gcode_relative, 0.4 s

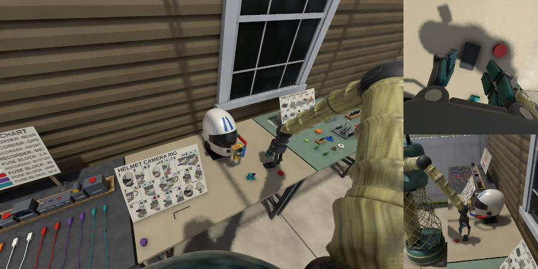R 680 -646 898, 1 -1 -100, -100 5 -1, 62. Base. Head -15 40. Camera 133 -23 1684, 74 -19 -64, -26 -97 0

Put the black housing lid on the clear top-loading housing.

G91 G1 X2.2 Y1.9 Z-14.3
